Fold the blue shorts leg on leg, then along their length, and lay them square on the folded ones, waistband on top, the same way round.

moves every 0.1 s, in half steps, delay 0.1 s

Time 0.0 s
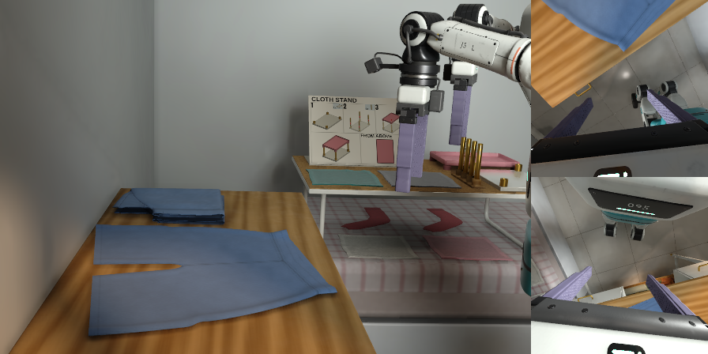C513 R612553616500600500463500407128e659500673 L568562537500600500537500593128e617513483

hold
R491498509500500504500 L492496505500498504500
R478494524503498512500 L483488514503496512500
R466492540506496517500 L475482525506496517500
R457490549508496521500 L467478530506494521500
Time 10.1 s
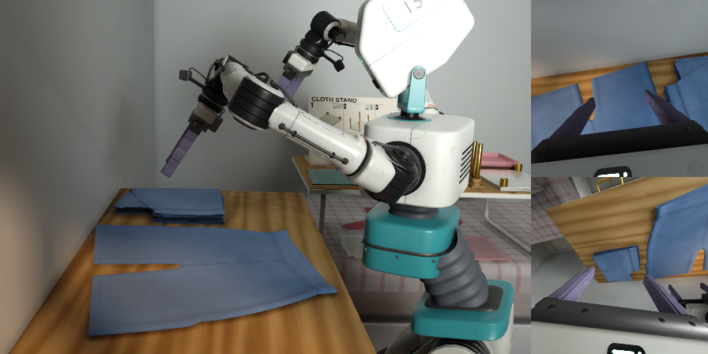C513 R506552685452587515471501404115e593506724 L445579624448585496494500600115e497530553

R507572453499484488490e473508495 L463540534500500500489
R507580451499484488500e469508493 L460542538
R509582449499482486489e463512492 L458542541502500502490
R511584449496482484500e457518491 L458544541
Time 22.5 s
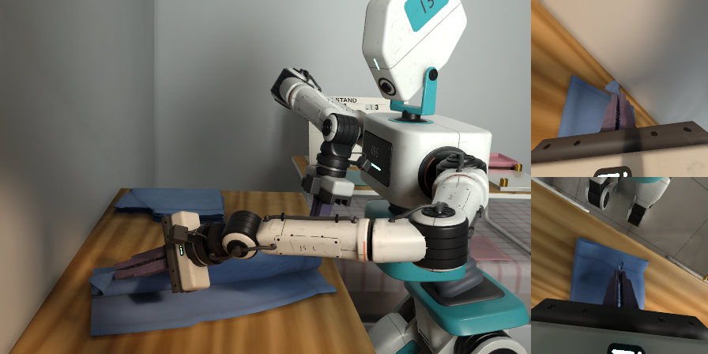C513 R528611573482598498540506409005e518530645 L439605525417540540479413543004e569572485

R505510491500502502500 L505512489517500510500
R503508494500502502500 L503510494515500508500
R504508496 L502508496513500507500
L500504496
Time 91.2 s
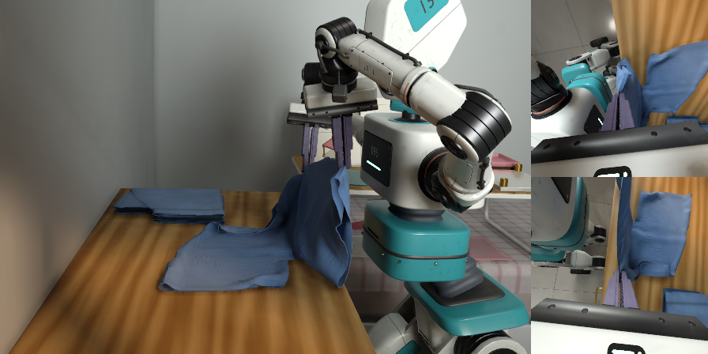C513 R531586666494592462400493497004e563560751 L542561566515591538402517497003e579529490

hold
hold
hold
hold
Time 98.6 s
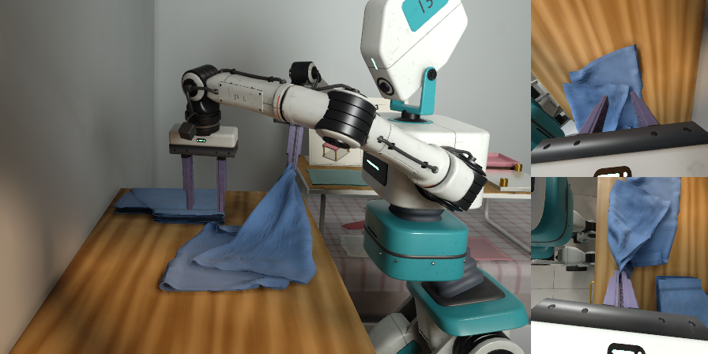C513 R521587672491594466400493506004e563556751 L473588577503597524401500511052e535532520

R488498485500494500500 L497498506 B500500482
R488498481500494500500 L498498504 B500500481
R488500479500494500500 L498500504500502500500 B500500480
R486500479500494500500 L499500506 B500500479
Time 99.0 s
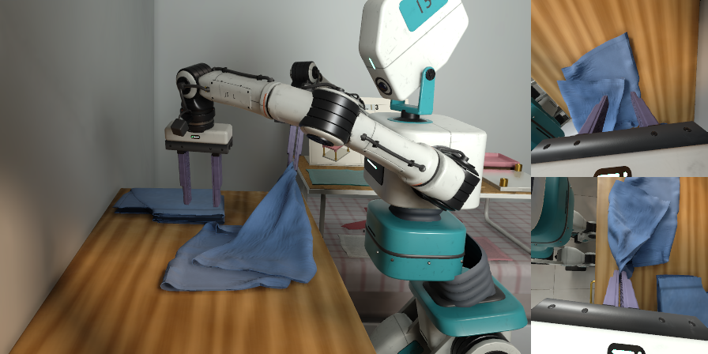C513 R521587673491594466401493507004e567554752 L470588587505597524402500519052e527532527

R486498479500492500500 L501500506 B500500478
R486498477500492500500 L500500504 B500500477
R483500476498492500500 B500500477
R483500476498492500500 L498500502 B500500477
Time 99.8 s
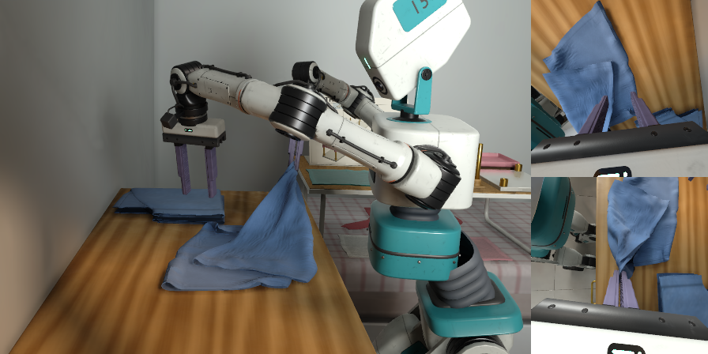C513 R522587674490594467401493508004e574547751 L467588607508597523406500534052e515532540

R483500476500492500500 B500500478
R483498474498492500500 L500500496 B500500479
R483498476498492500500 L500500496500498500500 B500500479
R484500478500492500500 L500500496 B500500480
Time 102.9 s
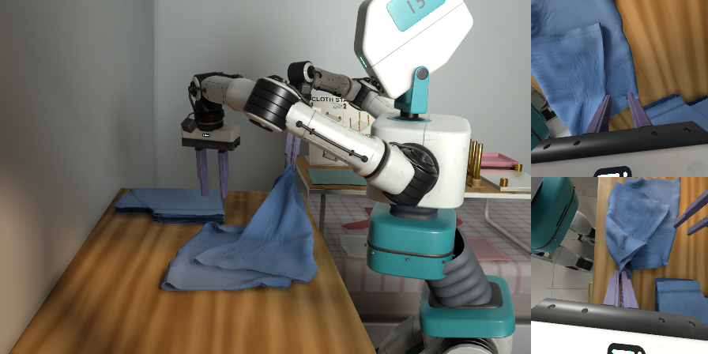C513 R520587671492594466400493504004e576541747 L474596632507598519405501531038e504530552

L523544528494478503500e501492526
L519546524494478501500e501494530
L514548519494482501500
L509548513494488501500
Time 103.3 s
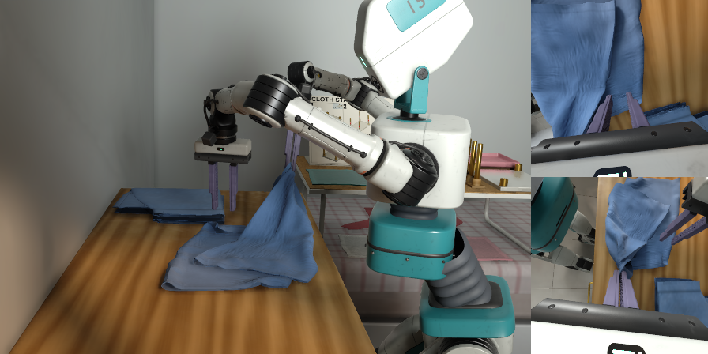C513 R520587671492594466400493504004e576541747 L479606638503599514401500514033e504529559

L509546511494490501500
L507544509494490501500
L505540508496492500500
L503536506496494500500
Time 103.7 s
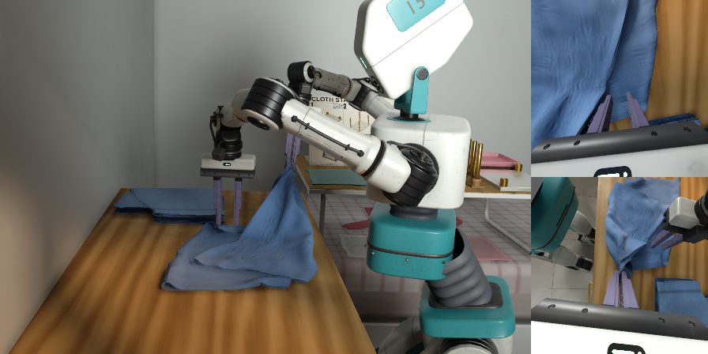C513 R520587671492594466400493504004e576541747 L481616641501600510400500505033e503532564

L502530504496496500500
L500524502498496500500
L499514508
L500504514
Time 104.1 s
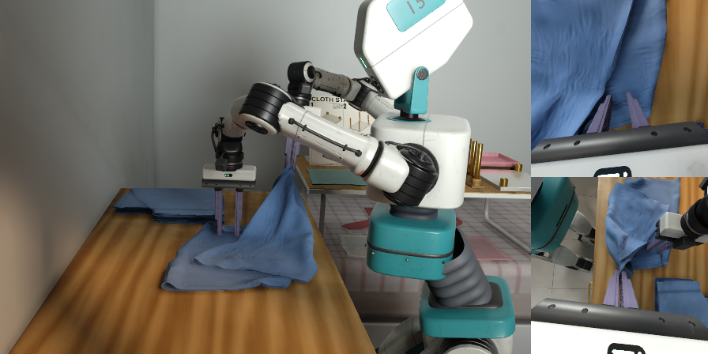C513 R520587671492594466400493504004e576541747 L482623641501600507400500501033e502534568

L500498518e504494518
L500498516500500502497e504494518
L498496514500500502496
L498494514500500500509
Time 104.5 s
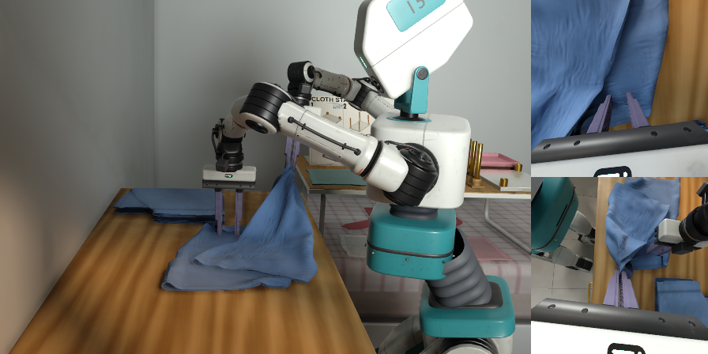C513 R520587671492594466400493504004e576541747 L481624645500600507400500501033e502534571

L500492514
L501492514
L499492512
L499492512
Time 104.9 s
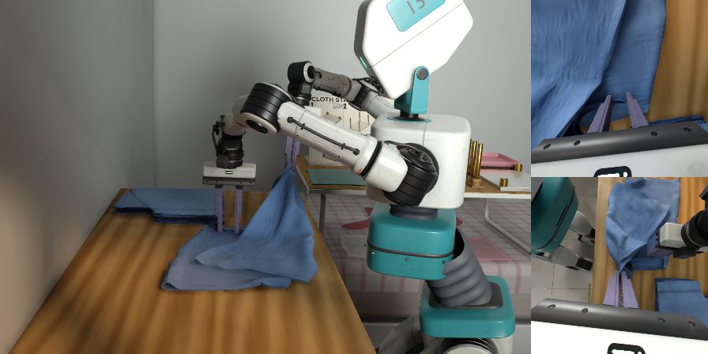C513 R520587671492594466400493504004e576541747 L481622648500600507400500501032e502534574

hold
L500498504
hold
L500500500
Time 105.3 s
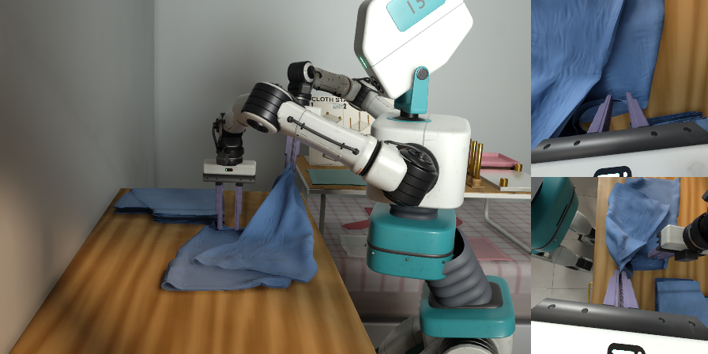C513 R520587671492594466400493504004e576541747 L481621650500600507400500501032e503534576

hold
hold
hold
L500500498
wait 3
L499500510
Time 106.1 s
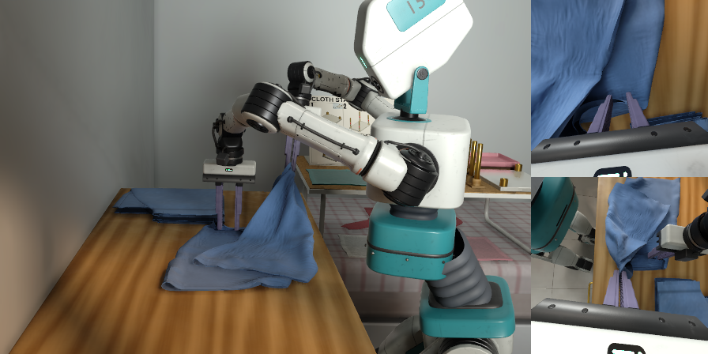C513 R520587671492594466400493504004e576541747 L481621649500600507400500501032e503534575

L498502518
L500504522
L499504524
L499502526
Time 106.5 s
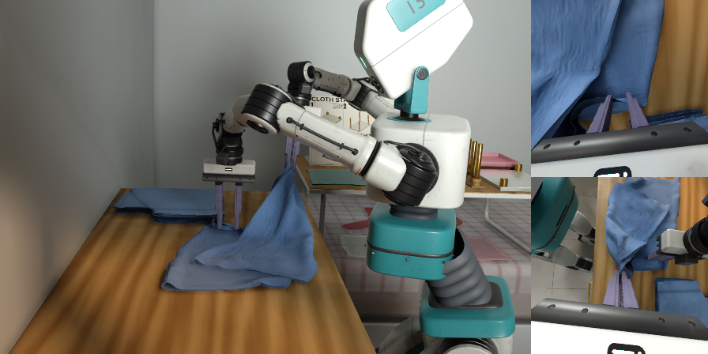C513 R520587671492594466400493504004e576541747 L481621652500600507400500501032e503535578

L499502528
L499500528
L497500526
L497498526
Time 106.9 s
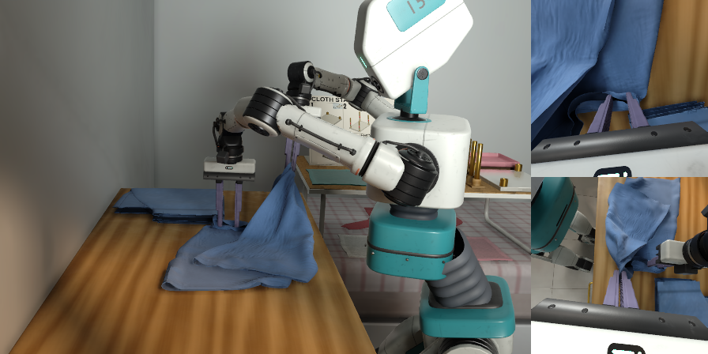C513 R520587671492594466400493504004e576541747 L481622658500600507400500501032e503538584

L499498528
L499498526
L498498520
L499500512
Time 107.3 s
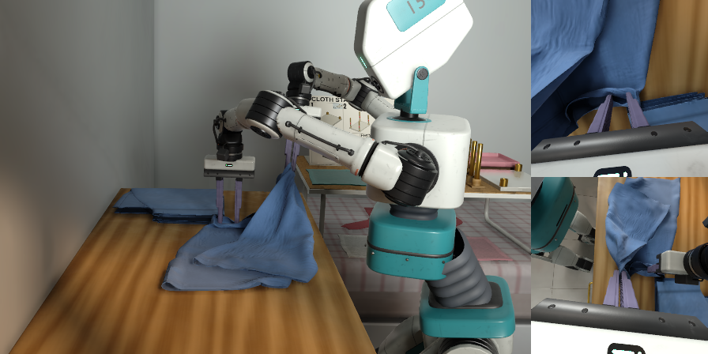C513 R520587671492594466400493504004e576541747 L480621664500600507400500501032e505540590

L498500504
Le502494502
hold
hold
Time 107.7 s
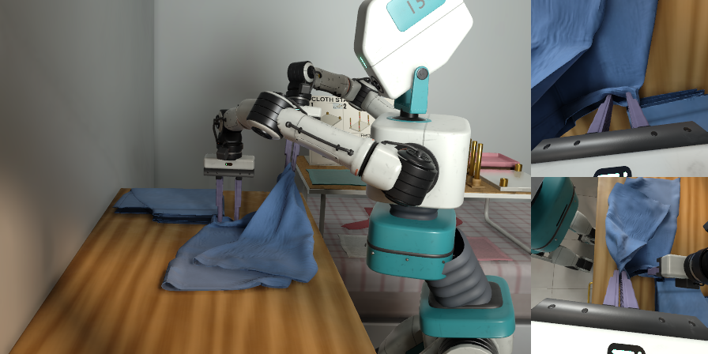C513 R520587671492594466400493504004e576541747 L480621666500600507400500501032e505540592

hold
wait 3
L500496504
L499490508
L499484508
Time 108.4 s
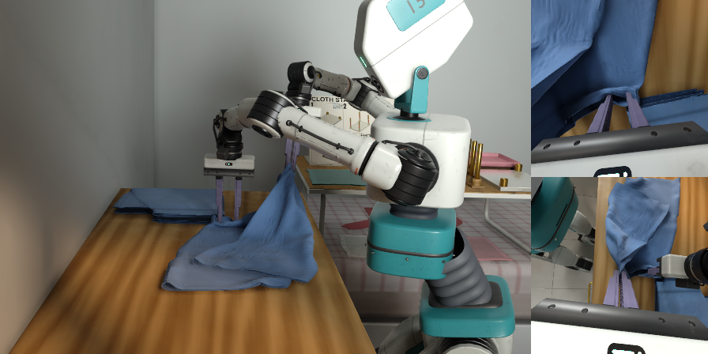C513 R520587671492594466400493504004e576541747 L480621666500600507400500501032e505540592

L501478506
L500472502
L500466498
L499458490
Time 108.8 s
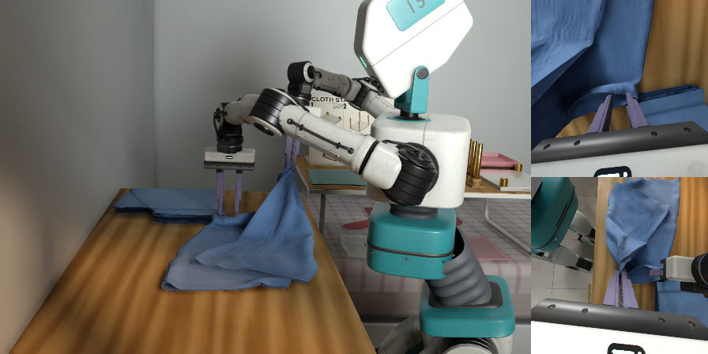C513 R520587671492594466400493504004e576541747 L480616667500600507400500501032e506538593

L500452480502500500500
L503450470508500499500e499462450
L504452463514500499500
L502460460518500500500
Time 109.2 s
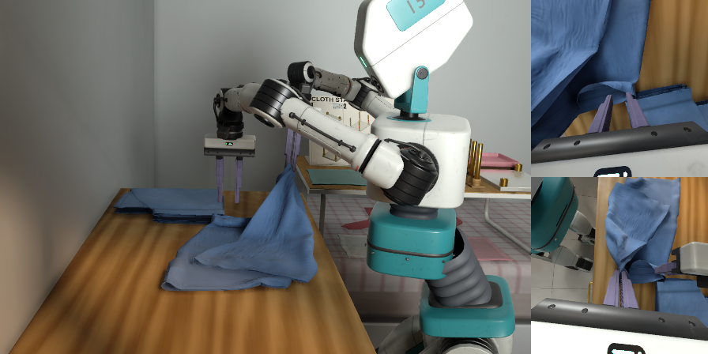C513 R520587671492594466400493504004e576541747 L480606663500600510400500501032e507532587

L502470460516500500500
L501482474510500499500
L501494492
hold
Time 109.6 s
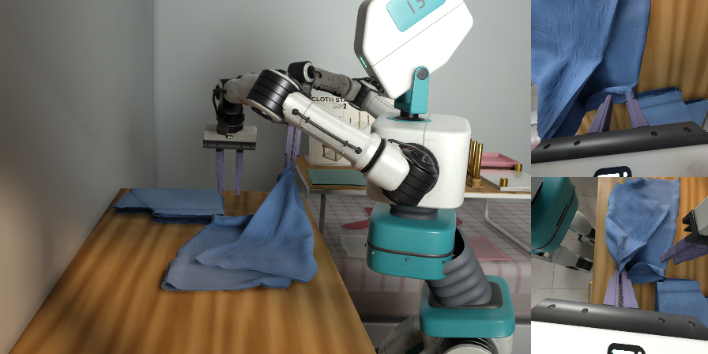C513 R520587670492594466400493504004e576541747 L481599655500598521400500501032e505528571

hold
hold
hold
L511510491497500494495
L522520480495502488486
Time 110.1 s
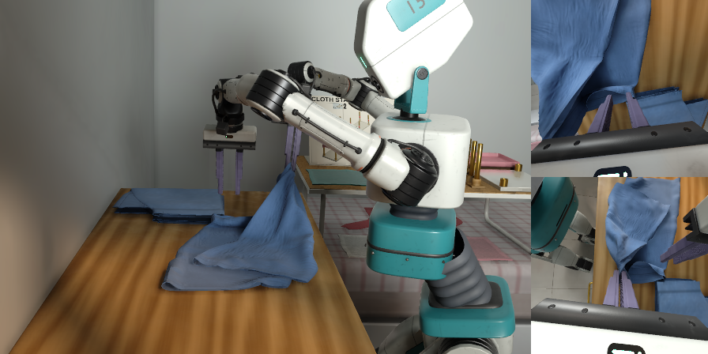C513 R520587671492594466400493504004e576541747 L481599655501598521400500501032e505528570

L529528473492504485500
L535534470492504481477
L533540472489504477500
L530544477489504477500
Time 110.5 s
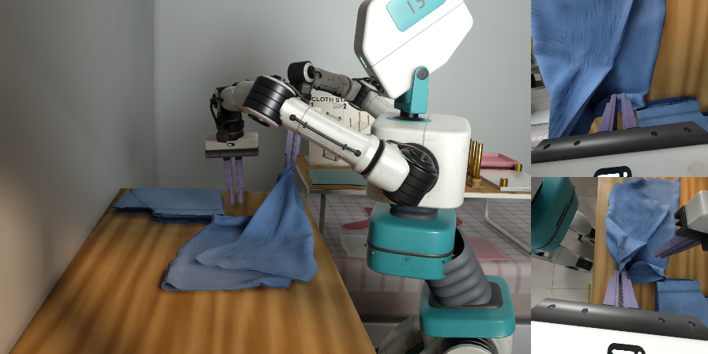C513 R520587671492594466400493504004e576541747 L487605650511598516401511503008e503531569

L523546486492504485500e491524511
L517546492495502490492
L512544497
L508540501
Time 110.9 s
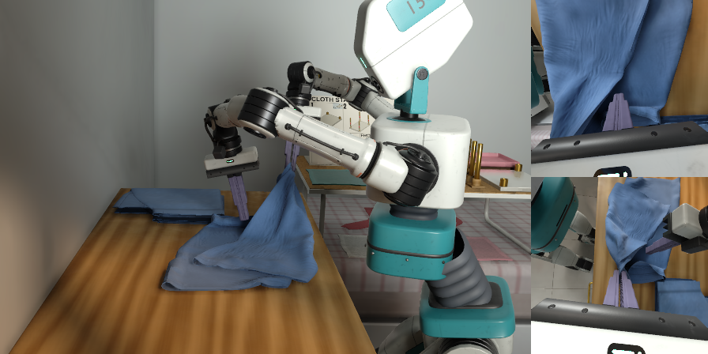C513 R520587671492594466400493504004e576541747 L492616647525596509403524504000e500538570

L506532501
L502524504
L501514514
L499506524
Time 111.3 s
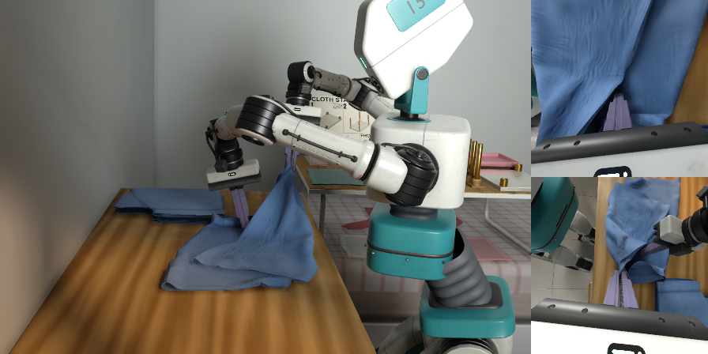C513 R520587671492594466400493504004e576541747 L493622647525596509403524504000e500541572

L497500532
L498498538
L497500543
L497500545
